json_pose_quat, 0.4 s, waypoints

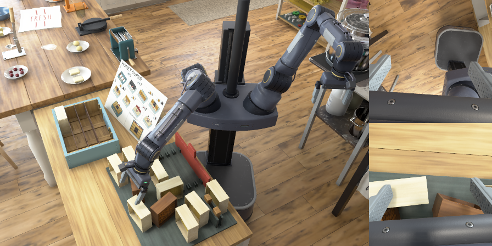R 619 -446 159, 21 -37 -90, -78 -62 7, 110. L 363 330 455, 0 0 -100, 0 -100 0, 110. Base. Camera 1408 -217 1314, -72 -1 -70, -4 100 2
{"right": {"position": [0.619, -0.446, 0.159], "rotation": [0.125, 0.882, -0.419, 0.179], "gripper": 0.110}, "left": {"position": [0.363, 0.330, 0.455], "rotation": [0.000, 1.000, 0.000, -0.001], "gripper": 0.110}, "base": [0.000, 0.000, 0.000]}

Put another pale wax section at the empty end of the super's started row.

{"right": {"position": [0.666, -0.405, 0.148], "rotation": [0.121, 0.887, -0.411, 0.174]}}
